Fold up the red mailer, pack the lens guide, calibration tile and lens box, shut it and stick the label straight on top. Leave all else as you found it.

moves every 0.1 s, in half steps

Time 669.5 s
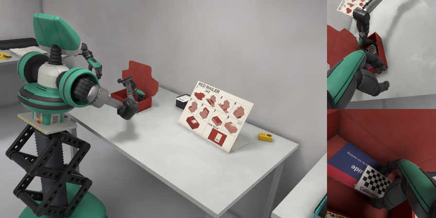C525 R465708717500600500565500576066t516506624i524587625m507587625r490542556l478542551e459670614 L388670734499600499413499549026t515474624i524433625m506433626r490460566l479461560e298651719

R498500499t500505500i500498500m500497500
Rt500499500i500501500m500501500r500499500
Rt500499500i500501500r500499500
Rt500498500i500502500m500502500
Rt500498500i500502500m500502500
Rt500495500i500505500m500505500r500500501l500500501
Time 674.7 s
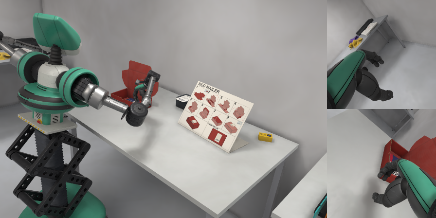C525 R472680665500600500434500576040t515519624i524574625m506574625r490540566l478539560e474657572 L292667767491597521537523410072t515497624i524410626m506409626r490460566l479461560e259594669

L464498506503476500500
L480500503502486501500
hold
hold
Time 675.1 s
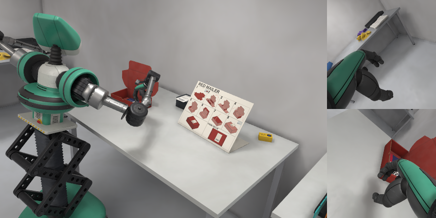C525 R472680665500600500434500576040t515519624i524574625m506574625r490540566l478539560e474657572 L287667768489597521547524415072t515497624i524410626m506409626r490460566l479461560e259595670

L500498500
hold
B499497495
B498490486
B497482476
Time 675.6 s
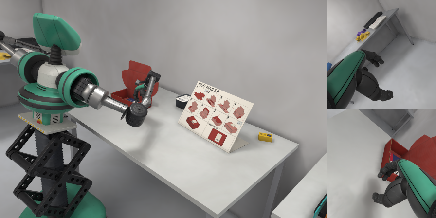C525 R474680662501600500436501577040t515519624i524574625m506574625r490540566l478539560e474657569 L290668768489597521546524414072t515497624i524410626m506409626r490460566l479461560e261594670

B496474466
B494467456
B493461446
B491456438
